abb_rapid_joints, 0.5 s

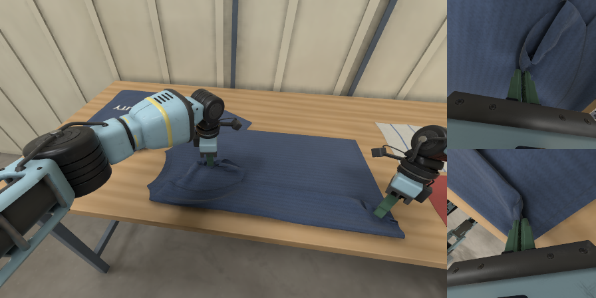R joints -47 141 34 73 -41 66 -42, 526 -354 846, -26 21 -94, 73 -60 -33, 3. L joints 103 13 -84 53 78 -85 -40, 640 123 845, 1 0 -100, -98 -18 -1, 4. Torso joints 417. Base. Head 8 43. Camera 190 12 1330, 72 11 -68, 15 -99 0
T_ROB_R: MoveAbsJ [-46.7,141.1,34.2,73.2,-41.3,66.5,-41.9], vmax, fine, tool0;
T_ROB_R: g_MoveTo 2.9;
T_ROB_L: MoveAbsJ [103.3,12.7,-83.7,52.7,78.1,-85.4,-40.1], vmax, fine, tool0;
T_ROB_L: g_MoveTo 4.5;
Set_torso [417.2];
Set_base [0.0,0.0,0.0];
Set_head [8.5,43.0];

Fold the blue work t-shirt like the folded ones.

T_ROB_R: MoveAbsJ [-48.1,141.8,34.9,68.9,-40.4,68.6,-44.1], vmax, fine, tool0;
T_ROB_R: g_MoveTo 32.5;
T_ROB_L: MoveAbsJ [103.8,10.1,-83.3,46.3,78.3,-85.1,-43.9], vmax, fine, tool0;
T_ROB_L: g_MoveTo 32.5;
Set_base [0.0,-0.1,0.0];
